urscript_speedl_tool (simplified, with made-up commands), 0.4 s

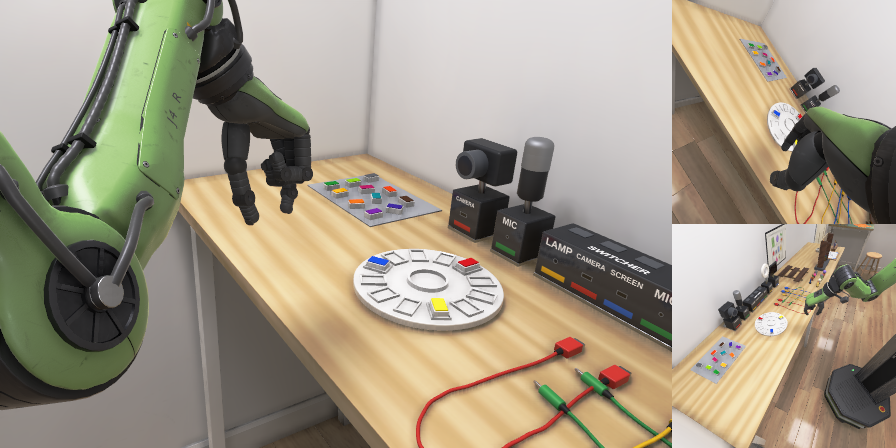R -64 219 533, 9 98 -18, 63 8 77, 22, tips 15 21 125, 15 72 126, 6 43 74, -10 40 66. Base. Camera 1245, 1 41 91, 100 -3 0

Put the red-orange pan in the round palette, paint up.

speedl(in_tool([0.000, 0.000, 0.000, 0.00, 0.00, 0.00]), a=5)
rq_move(196)
set_thumb([0.000, 0.000, 0.000])
set_index([0.000, 0.000, 0.000])
set_middle([0.000, 0.000, 0.000])
set_ring([0.000, 0.000, 0.000])
set_base([0.235, 0.020, 0.455])
